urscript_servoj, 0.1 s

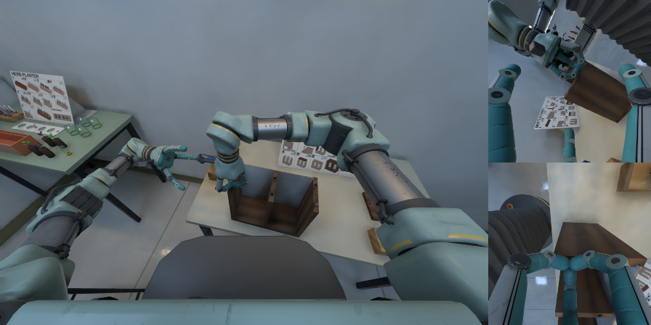R joints 85 8 -90 103 -131 110 -78, 413 46 251, 1 1 -100, 74 -67 0, 3, tips 0 -9 131, 7 5 132, -8 6 132. L joints 50 39 -53 55 -76 126 95, 477 196 283, -33 -94 0, -81 28 -51, 142, tips 0 82 146, 71 -41 146, -71 -41 147. Torso joints 436. Base. Head 0 49. Camera 101 2 729, 66 0 -75, 0 -100 0
servoj([1.4767, 0.1363, -1.5665, 1.8002, -2.2946, 1.9183, -1.3650]) # right
rq_move(250) # right
set_thumb([0.000, -0.009, 0.131]) # right
set_index([0.007, 0.005, 0.132]) # right
set_middle([-0.008, 0.006, 0.132]) # right
servoj([0.8794, 0.6883, -0.9230, 0.9572, -1.3261, 2.2012, 1.6601]) # left
rq_move(0) # left
set_thumb([0.000, 0.082, 0.146]) # left
set_index([0.071, -0.041, 0.146]) # left
set_middle([-0.071, -0.041, 0.147]) # left
set_torso([0.436])
set_base([0.000, 0.000, 0.0000])
set_head([0.0014, 0.8515])

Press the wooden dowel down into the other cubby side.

servoj([1.4414, 0.1311, -1.5954, 1.7757, -2.3120, 1.8939, -1.3684]) # right
rq_move(217) # right
set_thumb([0.000, 0.013, 0.112]) # right
set_index([-0.019, -0.011, 0.100]) # right
set_middle([0.019, -0.012, 0.101]) # right
servoj([0.8863, 0.6833, -0.9289, 0.9419, -1.3312, 2.2124, 1.6505]) # left
set_index([0.071, -0.041, 0.147]) # left
